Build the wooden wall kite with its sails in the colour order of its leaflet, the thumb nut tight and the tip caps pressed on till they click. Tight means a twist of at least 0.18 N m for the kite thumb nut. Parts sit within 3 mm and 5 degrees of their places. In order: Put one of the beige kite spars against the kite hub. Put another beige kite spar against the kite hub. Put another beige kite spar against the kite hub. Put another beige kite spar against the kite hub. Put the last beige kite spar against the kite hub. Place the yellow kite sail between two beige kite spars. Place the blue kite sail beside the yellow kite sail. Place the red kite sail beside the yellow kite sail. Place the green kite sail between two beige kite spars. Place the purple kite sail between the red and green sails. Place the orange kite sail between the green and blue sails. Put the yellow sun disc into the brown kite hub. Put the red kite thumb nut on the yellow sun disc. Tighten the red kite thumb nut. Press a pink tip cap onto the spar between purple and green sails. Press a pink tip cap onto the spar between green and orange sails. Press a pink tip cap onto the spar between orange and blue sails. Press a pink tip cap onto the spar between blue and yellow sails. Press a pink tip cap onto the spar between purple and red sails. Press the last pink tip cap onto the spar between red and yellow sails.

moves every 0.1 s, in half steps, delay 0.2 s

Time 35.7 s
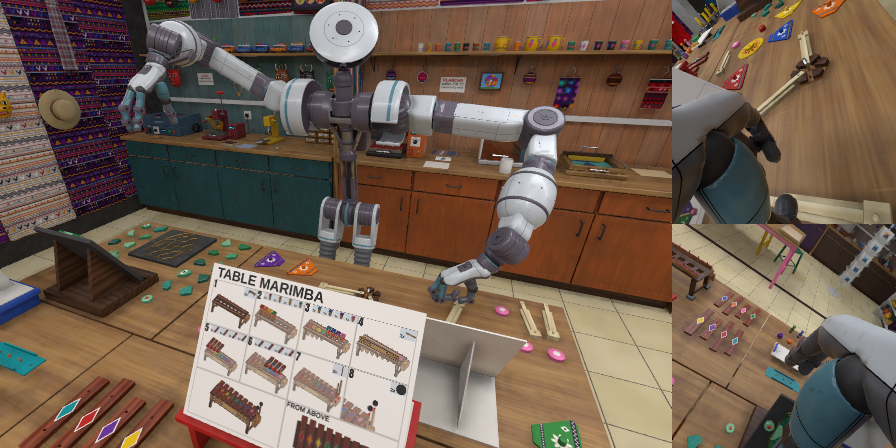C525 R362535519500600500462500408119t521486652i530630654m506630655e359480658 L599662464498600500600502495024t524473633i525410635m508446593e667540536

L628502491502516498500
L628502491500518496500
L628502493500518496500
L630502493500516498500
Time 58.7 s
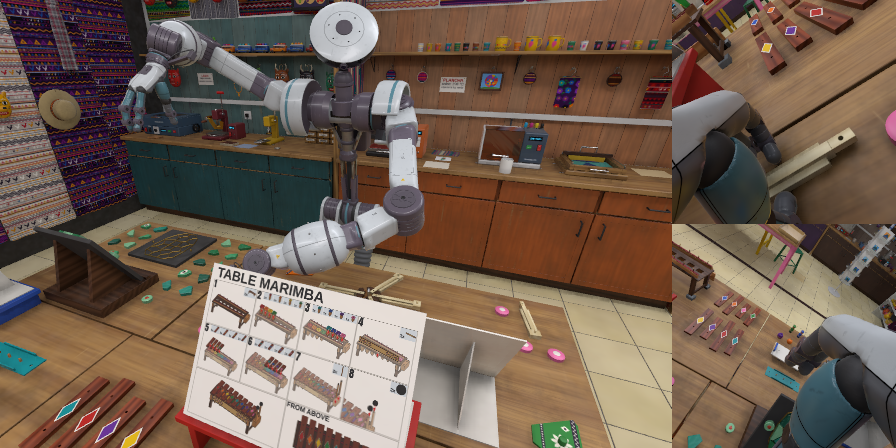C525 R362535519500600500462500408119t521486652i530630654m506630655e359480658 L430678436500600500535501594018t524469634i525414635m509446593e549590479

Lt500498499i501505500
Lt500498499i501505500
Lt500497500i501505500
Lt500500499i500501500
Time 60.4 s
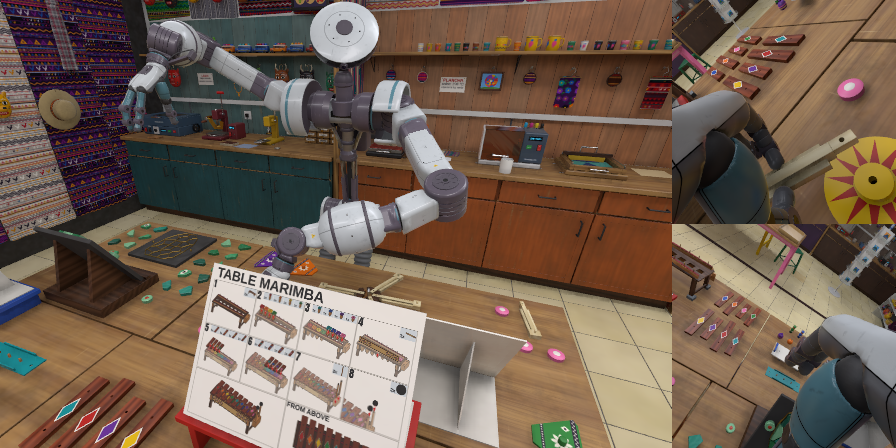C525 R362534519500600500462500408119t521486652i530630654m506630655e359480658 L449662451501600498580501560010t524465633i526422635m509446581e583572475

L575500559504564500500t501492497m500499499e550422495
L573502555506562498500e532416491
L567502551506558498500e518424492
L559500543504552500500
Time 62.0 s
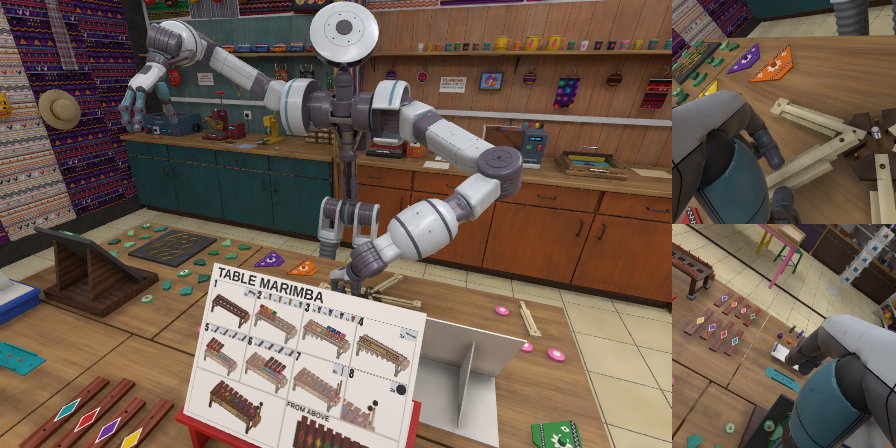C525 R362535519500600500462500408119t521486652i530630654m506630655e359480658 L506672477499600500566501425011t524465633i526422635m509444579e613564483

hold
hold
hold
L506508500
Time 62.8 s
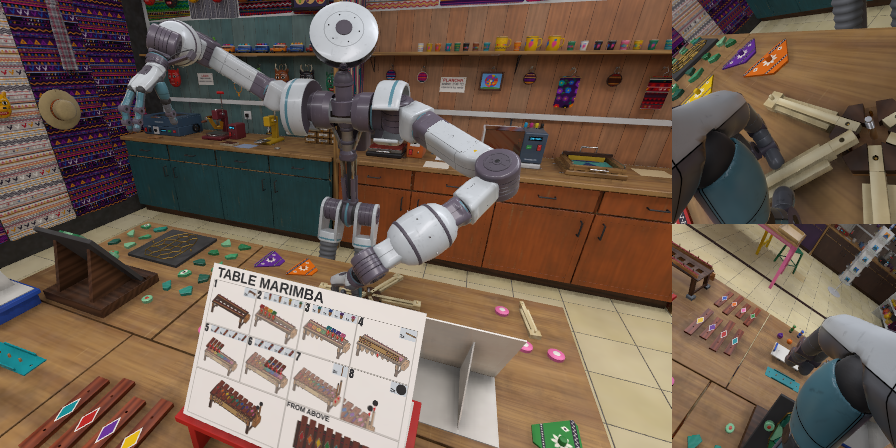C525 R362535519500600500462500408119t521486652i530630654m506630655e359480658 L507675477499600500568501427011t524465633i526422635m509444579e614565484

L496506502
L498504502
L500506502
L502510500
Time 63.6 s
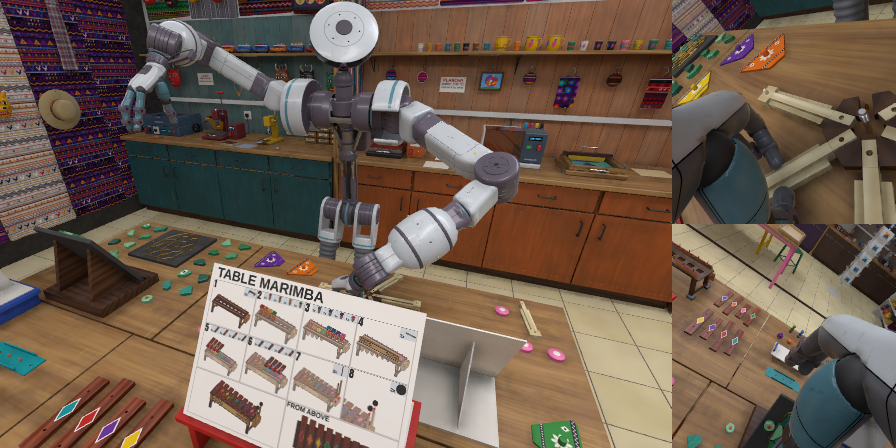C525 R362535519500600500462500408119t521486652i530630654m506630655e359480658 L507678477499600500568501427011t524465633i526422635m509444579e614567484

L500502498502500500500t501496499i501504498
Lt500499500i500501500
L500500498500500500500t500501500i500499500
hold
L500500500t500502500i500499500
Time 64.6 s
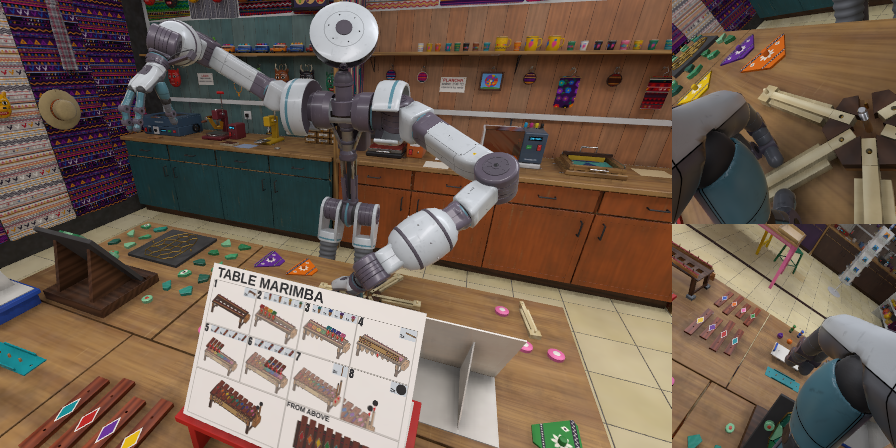C525 R362535519500600500462500408119t521486652i530630654m506630655e359480658 L507677477499600501568501426018t524470634i526417635m509444579e614566485

L546438495500466500500m500500507e575454535
L578450494500444500500m500499505e611454564
L598468494500430500500e622456584
L600480492500428502500e612460590
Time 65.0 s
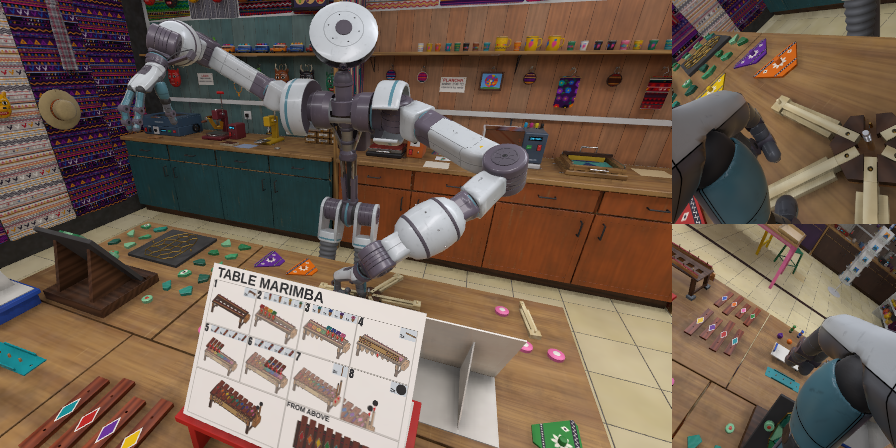C525 R361535519500600500462500408119t521486652i530630654m506630655e359480658 L514666476499600500579501439024t524473634i525410635m509446590e628557491

L598488490500428502500m500500501e600462592
L596496494500430500500e590464590
L592496492498432500500
L588498492498434500500
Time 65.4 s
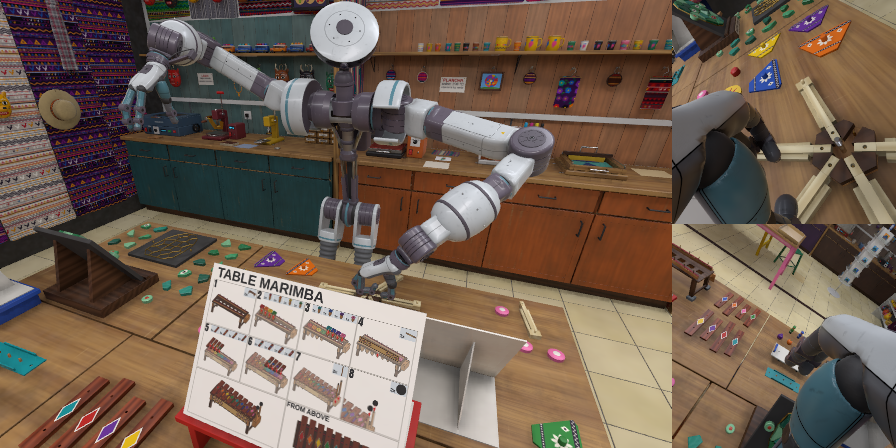C525 R362535519500600500462500408119t521486652i530630654m506630655e359480658 L535662474499600500599501487024t524473634i525410635m509446593e650549510

L582500494500440500500
L576502494500444500500
L572502493498448498500
L570500493498450498500
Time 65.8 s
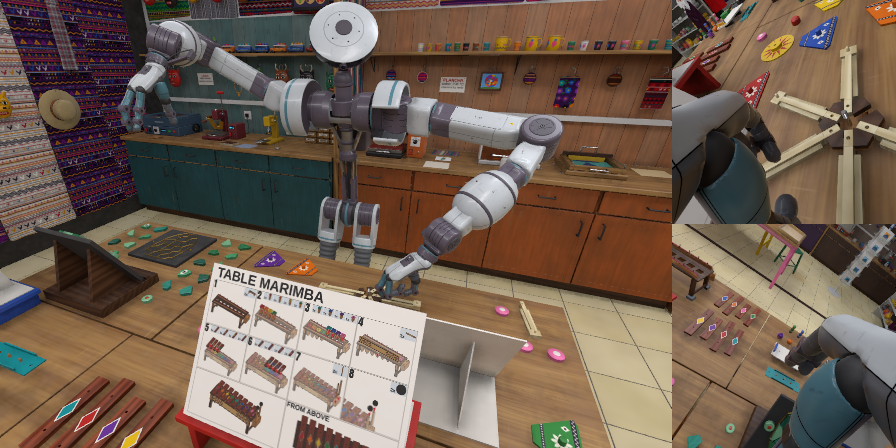C525 R362535519500600500462500408119t521486652i530630654m506630655e359480658 L552662473499600500595501532024t524473634i525410635m509446593e662544526

L568500493498450500500
L570500493500448500500
L574498493500444500500
L580500490498440498500
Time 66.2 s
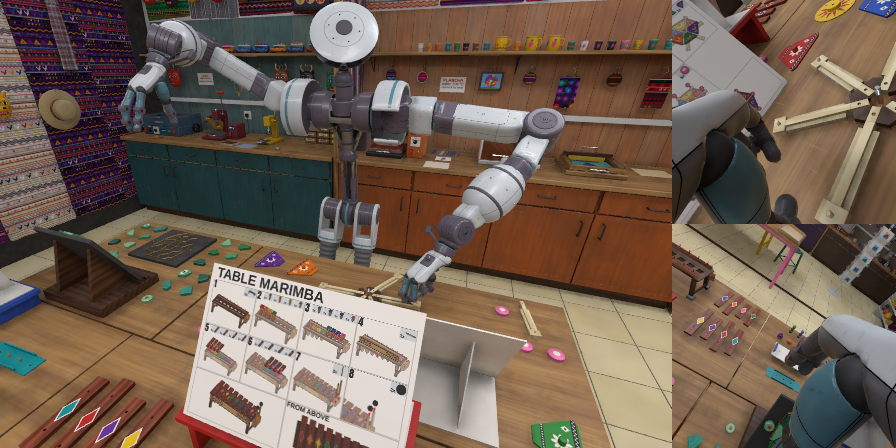C525 R362535519500600500462500408119t521486652i530630654m506630655e359480658 L567662471499600500576501565024t524473634i525410635m509446593e667541537

L586500490498436498500
L592500490498430498500e519492546
L596500490498428498500
L596500490498428498500
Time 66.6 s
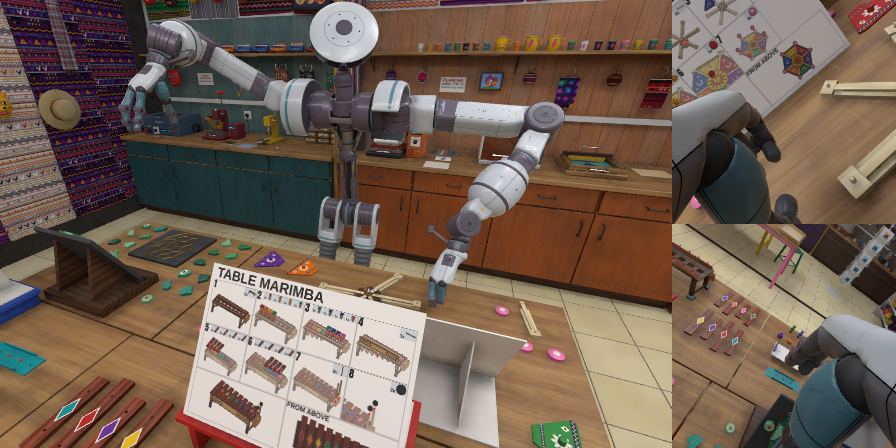C525 R362535519500600500462500408119t521486652i530630654m506630655e359480658 L584662469499600500541500591024t524473634i525410635m509446593e671538547

L596500490500428498500
L598500490500428498500
L598502490500428498500
L598502492500426498500
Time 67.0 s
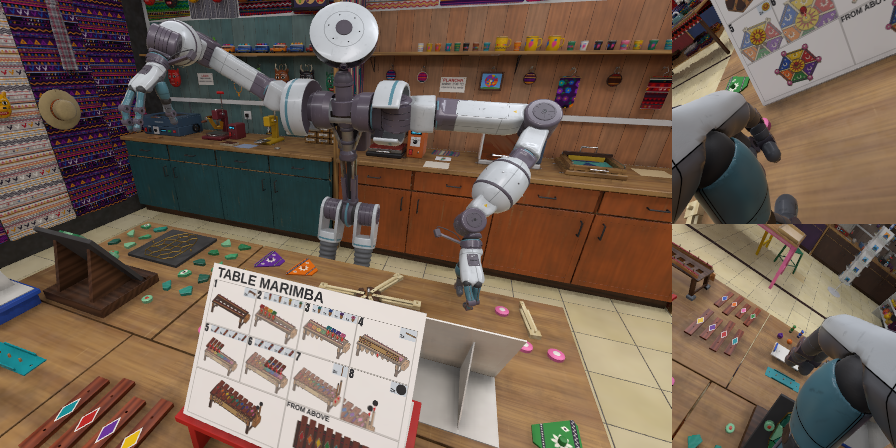C525 R362535519500600500462500408119t521486652i530630654m506630655e359480658 L604662467499600500490500600024t524473634i525410635m509446593e673537552

L596502492500426498500
L598502492502428496500e498508492
L598504492502428496500e498512490
L596506490502428498500
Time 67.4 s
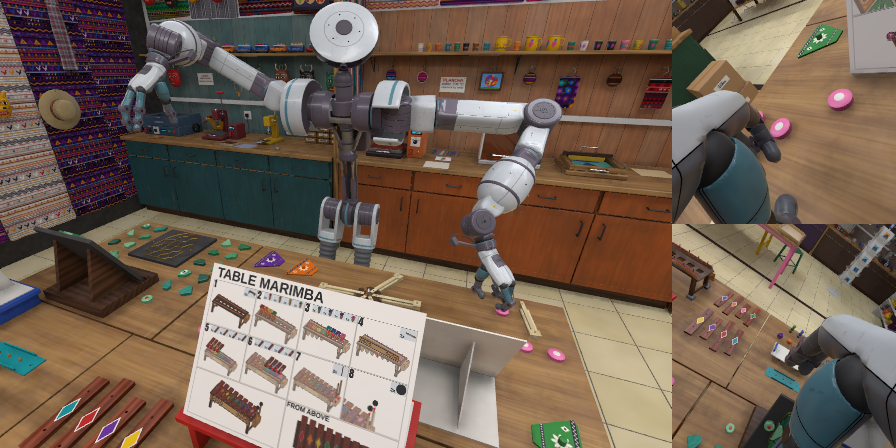C525 R362535519500600500462500408119t521486652i530630654m506630655e359480658 L624662465499600499441500581024t524473634i525410635m509446593e673537553

L592508490502430498500
L588514492502434498500
L568522495502450498500
L540528497504468498500
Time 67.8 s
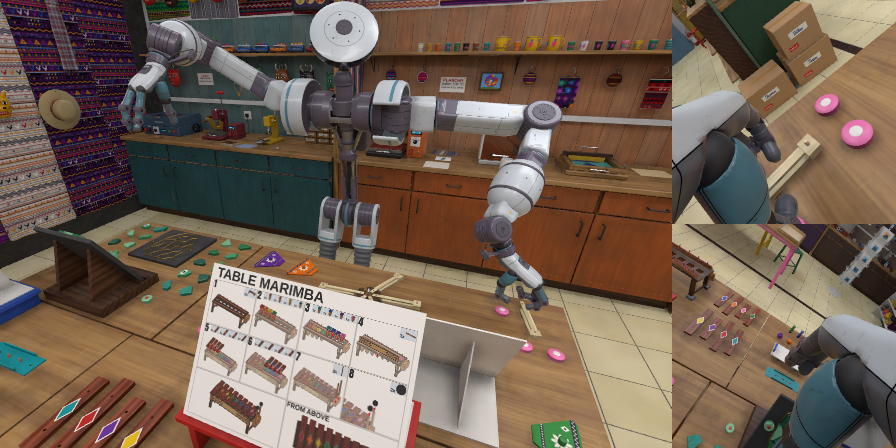C525 R362535519500600500462500408119t521486652i530630654m506630655e359480658 L644663463499600499409499542024t524473634i525410635m509446593e672538549

L518522500504484496500
L506510500
hold
L498500500500500500500
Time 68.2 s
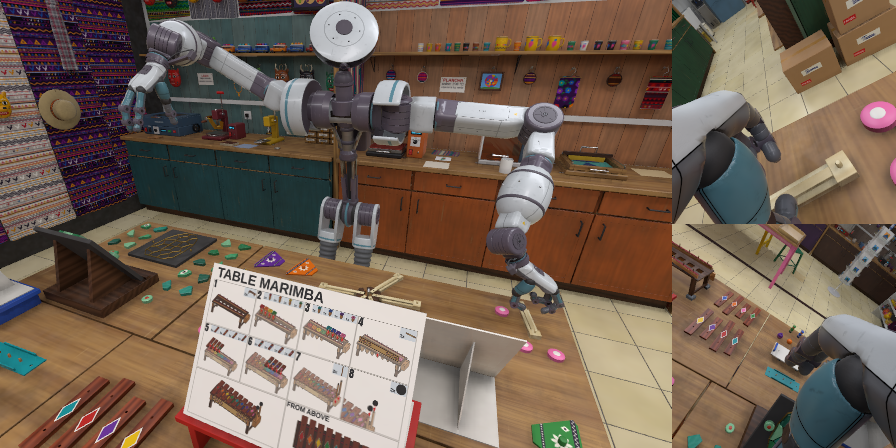C525 R362535519500600500462500408119t521486652i530630654m506630655e359480658 L653668462500600500402500522024t524473634i525410635m509446593e671539544

hold
L498512498
L496528496500502500500
L496544496
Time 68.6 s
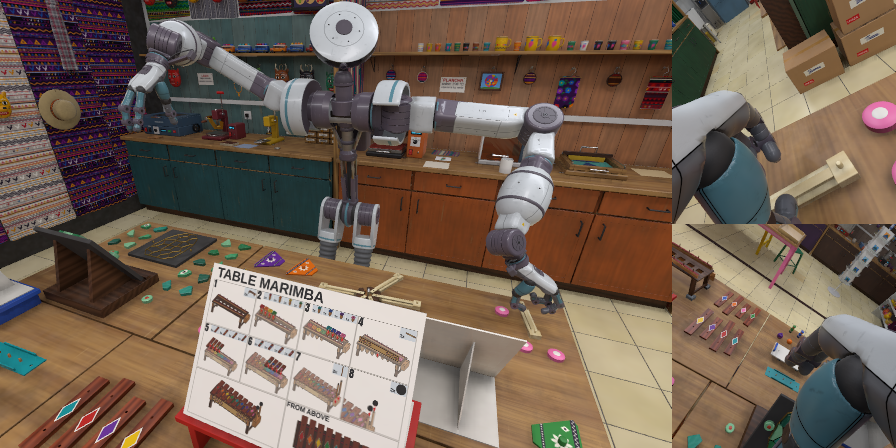C525 R362535519500600500462500408119t521486652i530630654m506630655e359480658 L652668462500600500402500522024t524473634i525410635m509446593e670540544

L498550498
L500542500
L500526500
L500512500
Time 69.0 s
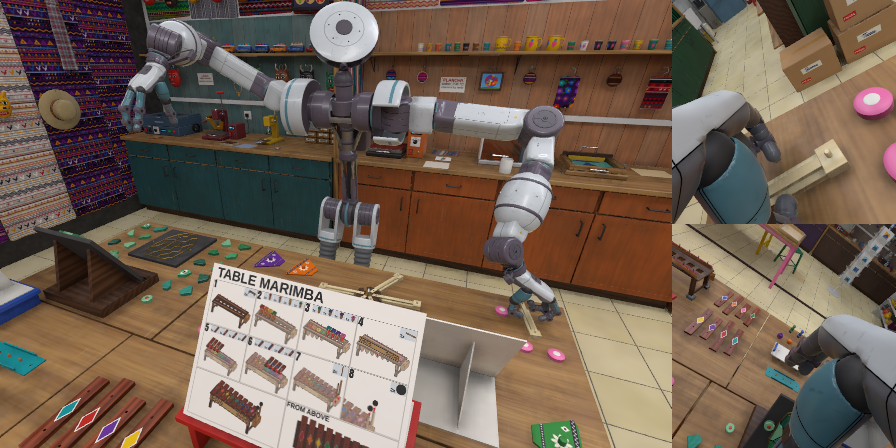C525 R362535519500600500462500408119t521486652i530630654m506630655e359480658 L652677462500600500403500523024t524473634i525410635m509446593e667542537

Li500500501
hold
hold
L500504500t500499500
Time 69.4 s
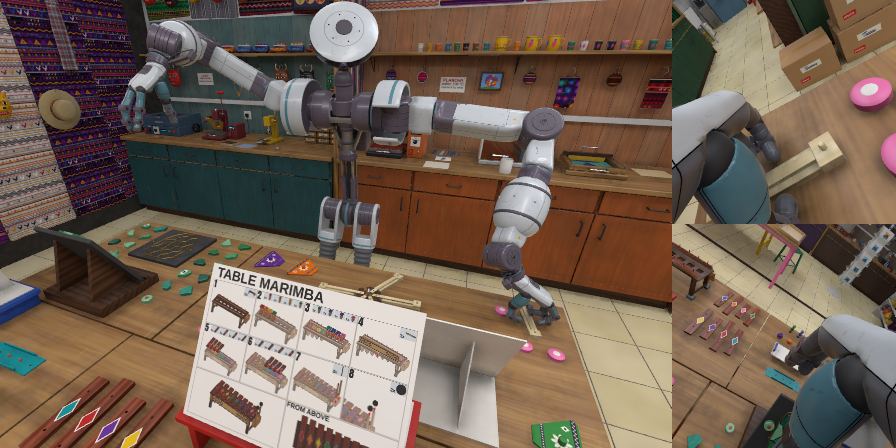C525 R362535519500600500462500408119t521486652i530630654m506630655e359480658 L652679462500600500403500523024t524472633i525410635m509446593e667542536

L500502500t500496500i500504501
Lt500495500
L498502500i501505500
Li501505500
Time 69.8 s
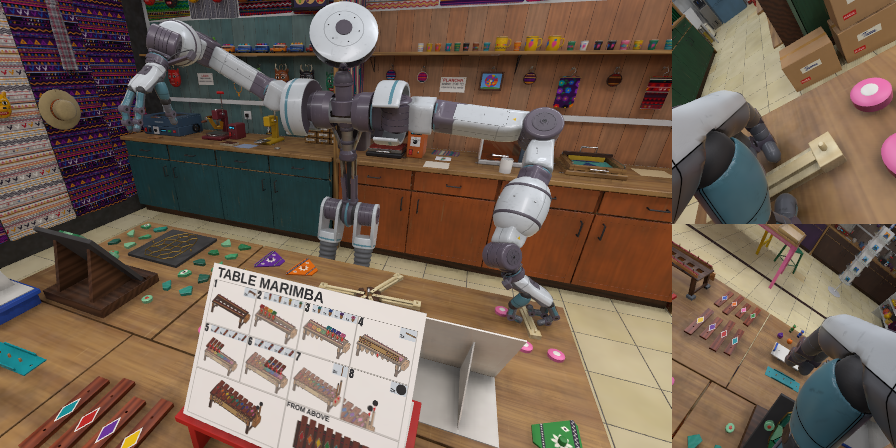C525 R362535519500600500462500408119t521486652i530630654m506630655e359480658 L652679462500600500403500523019t524470633i525413635m509446593e667542536

Lt500499500i501505500
Lt500498500i500504501
Lt500498500i500504501
Lt500497500i500504501
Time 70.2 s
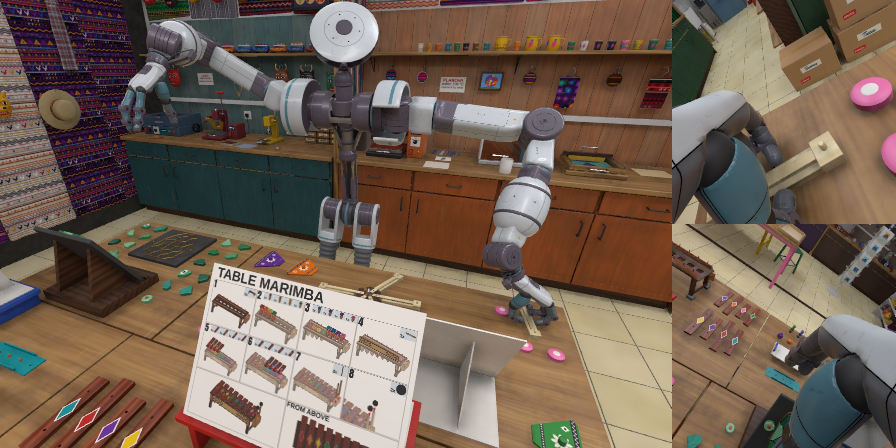C525 R362535519500600500462500408119t521486652i530630654m506630655e359480658 L652679462500600500403500523014t524467633i526418635m509446593e667542536

Lt500501500i500500501
Lt500498499i500502499m500500499
Lt501495498i501505498m500501496
Lt501492497i501507497
L500496500m500500496
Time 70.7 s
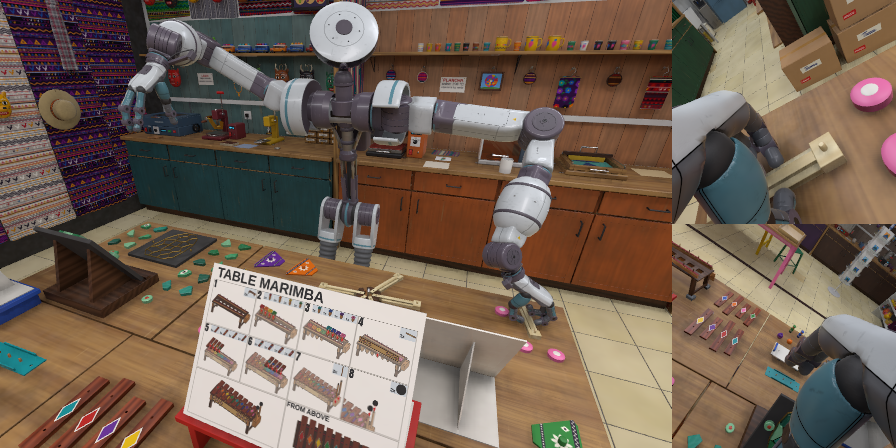C525 R362535519500600500462500408119t521486652i530630654m506630655e359480658 L652679462500600500403500523011t524465633i526421635m509446591e667542536

L498472500500502500500t500492498i501508498m500500496
L490444504500506500500m500500496
L460430519500524500500i501508497m500500496
L427434535500544500500t501492497m500500496
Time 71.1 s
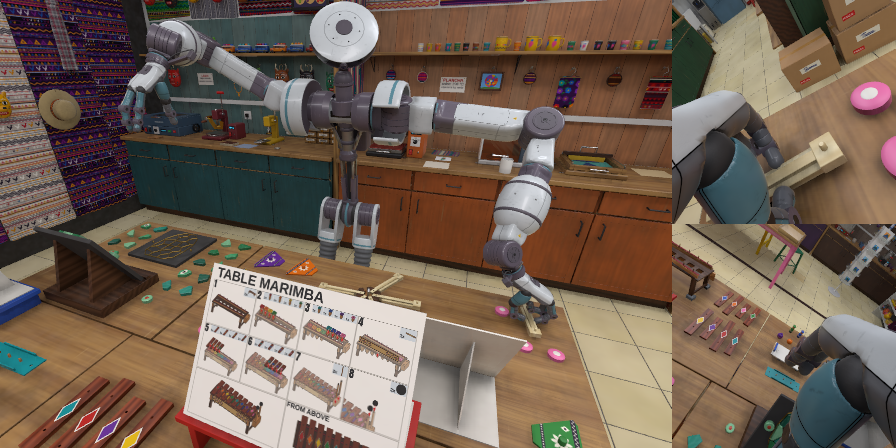C525 R362535518500600500462500408119t521486652i530630654m506630655e359480658 L651673462500600500403500525010t524465633i526422635m509446586e669540540

L401452546500558500500
L389472550502566500500m500500496
L383490550502570502500
L383498550502570502500
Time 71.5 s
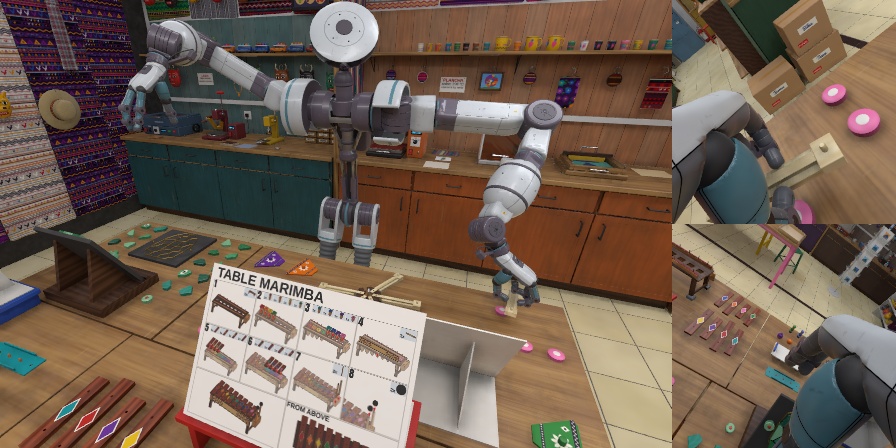C525 R362535519500600500462500408119t521486652i530630654m506630655e359480658 L632662471501600500419501559010t524464633i526422635m509446581e673537551

L383500552500570502500m500498499e504494514
L383500552500570502500e502500508
L383502552502570502500
L383502552502570504500
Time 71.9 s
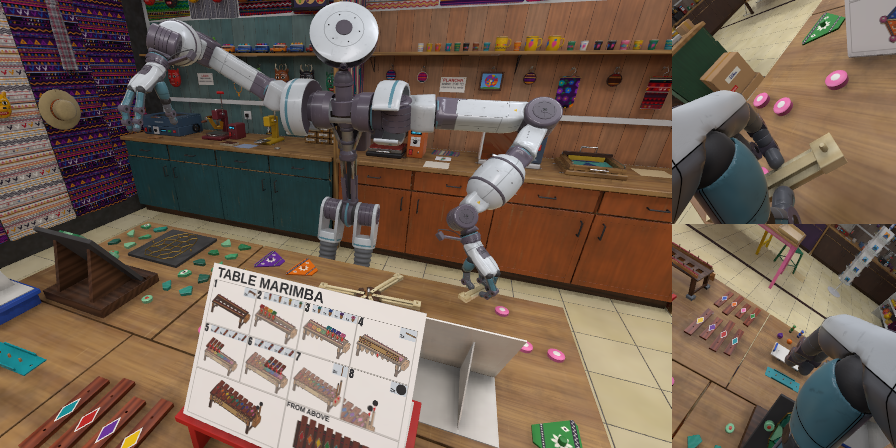C525 R362535519500600500462500408119t521486652i530630654m506630655e359480658 L608662481502600500458501591011t524464633i526422635m509444579e674536553

L383504554502570504500
L383502552502570504500
L383502552502570502500
L383502552502570502500
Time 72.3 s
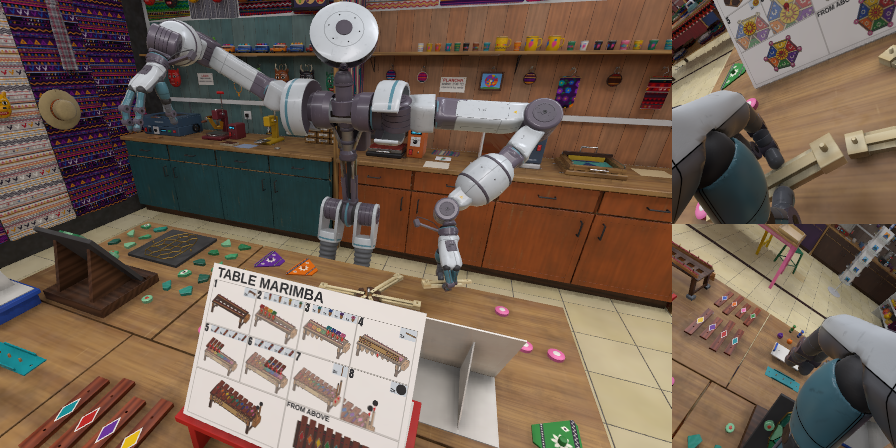C525 R362535519500600500462500408119t521486652i530630654m506630655e359480658 L584662492501600500507500600011t524464633i526422635m509444579e672536549

L383502554502570502500
L383502552502570502500
L383502552502570504500
L383504552502570502500
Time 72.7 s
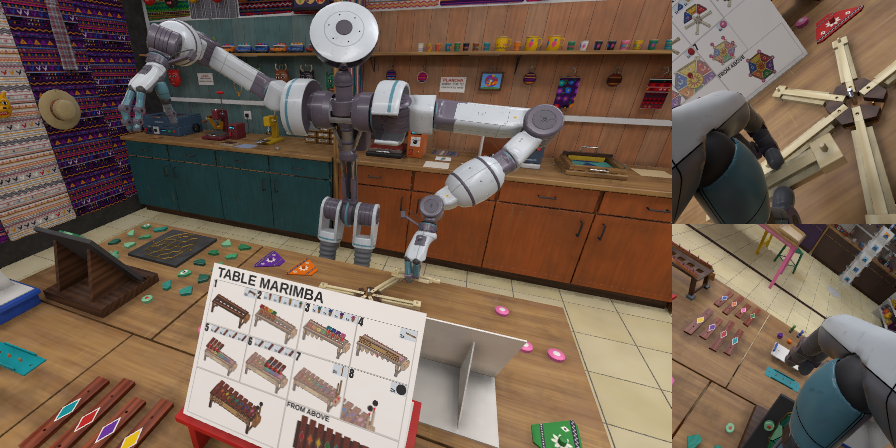C525 R362535519500600500462500408119t521486652i530630654m506630655e359480658 L560662503502600500554500584011t524464633i526422635m509444579e668541539

L383506552502570502500e450540415
L383510552502570502500
L387520548502568502500
L401534544504558502500
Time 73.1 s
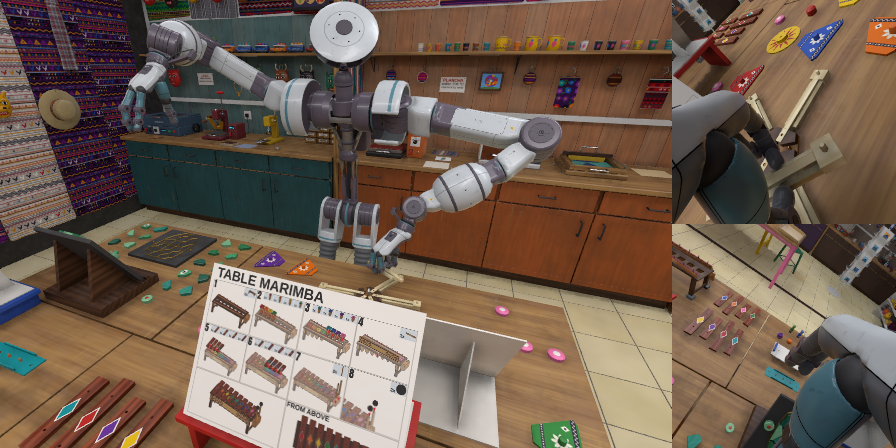C525 R362535519500600500462500408119t521486652i530630654m506630655e359480658 L537663514501600499588500548011t524464633i526422635m509444579e659550522

L437542527502538502500
L472542515502518502500
L494528508
Le492502492
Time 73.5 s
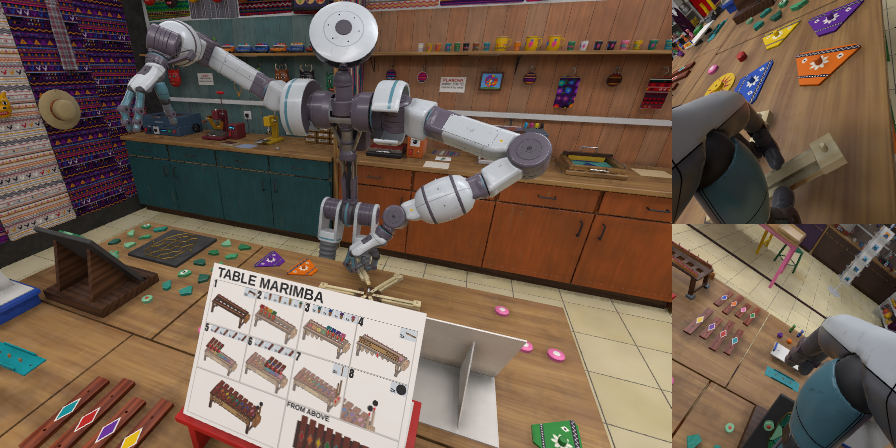C525 R361535518500600500462500408119t521486652i530630654m506630655e359480658 L522671520500600500598500520011t524464633i526422635m509444579e645558507

hold
hold
L496510500502496502500
L494518502504494504500
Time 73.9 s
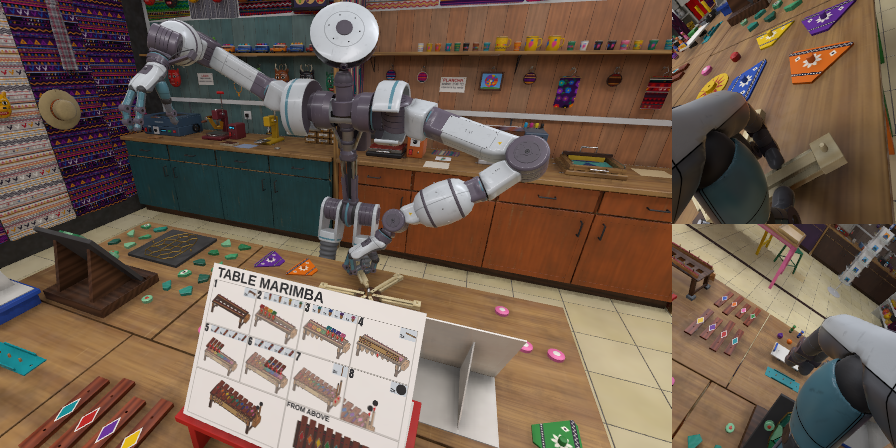C525 R362535519500600500462500408119t521486652i530630654m506630655e359480658 L522672521500600500598500520011t524464633i526422635m509444579e645558506

L498518502502496504500
L500512500
L502508500
L502504500
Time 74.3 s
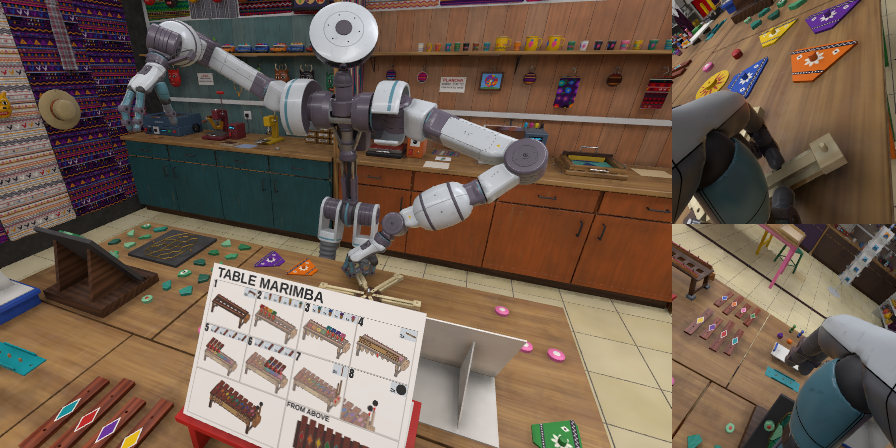C525 R362535519500600500462500408119t521486652i530630654m506630655e359480658 L522675521498600502597502523011t524464633i526422635m509444579e644561506

L504502500
L504504502
hold
L502504500
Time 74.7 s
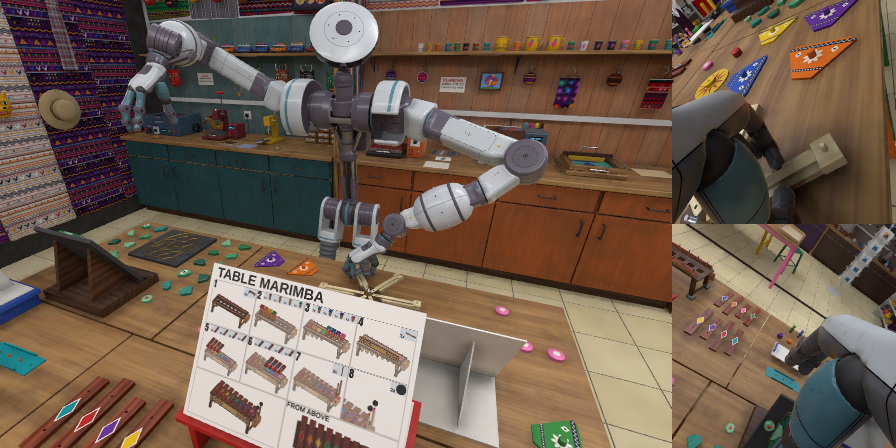C525 R362535519500600500462500408119t521486652i530630654m506630655e359480658 L522676521498600501597502523011t524464633i526421635m509444579e645561507

L498508500
L496512500
hold
hold
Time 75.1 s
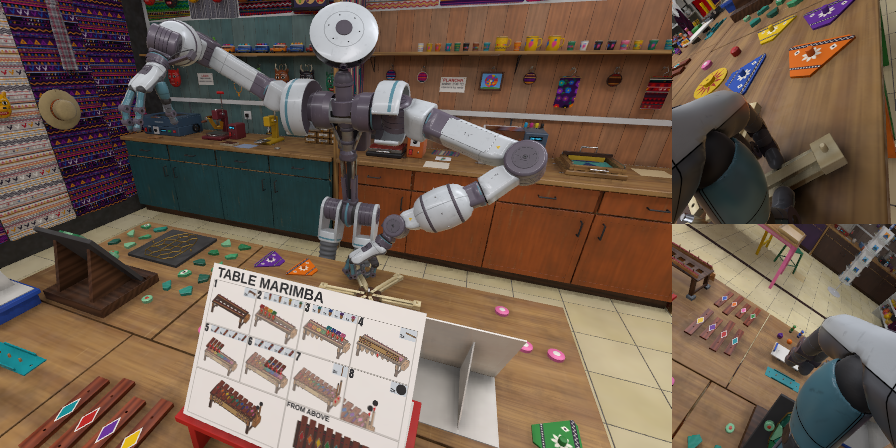C525 R362535519500600500462500408119t521486652i530630654m506630655e359480658 L522678521498600501597502523011t524464633i526422635m509444579e644562507

L500500498
hold
L500500500t501494498i501506497
Lt500498499i500502499
L500498500t500501500i500499500
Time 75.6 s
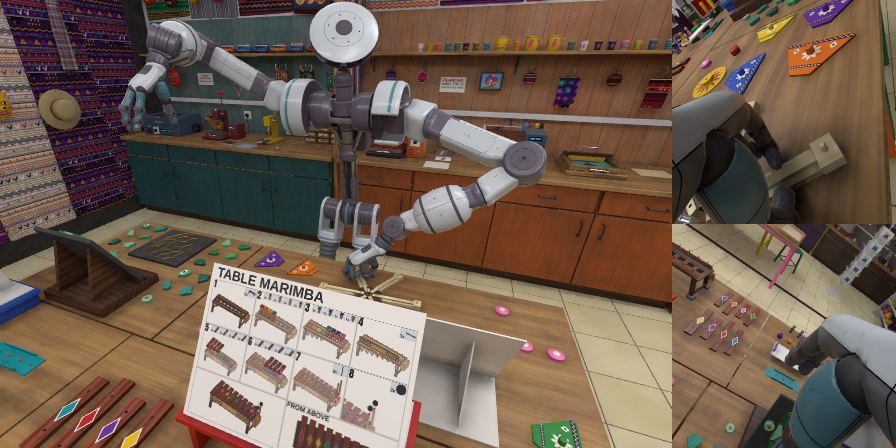C525 R362535519500600500462500408119t521486652i530630654m506630655e359480658 L522678521498600501597502523011t524464633i526422635m509444579e644562506

hold
Lt500501500
Lt500501500i500499500
L500498500t500503500i500497500
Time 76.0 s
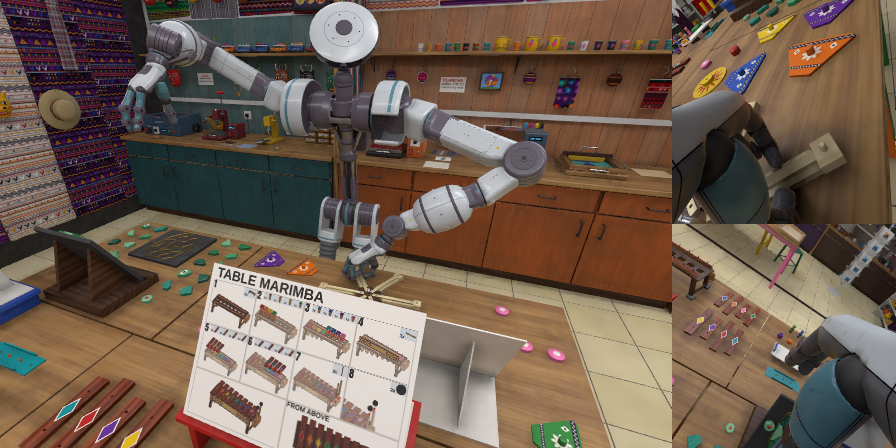C525 R362535519500600500462500408119t521486652i530630654m506630655e359480658 L522678521498600501597502523013t524466633i526420636m509444579e644562506

L500494500t500507499i499492499m500501504
L500486500t500508501i499492500m500500507
L500462498500500498500t500504500m500500507
L498434490m500500507
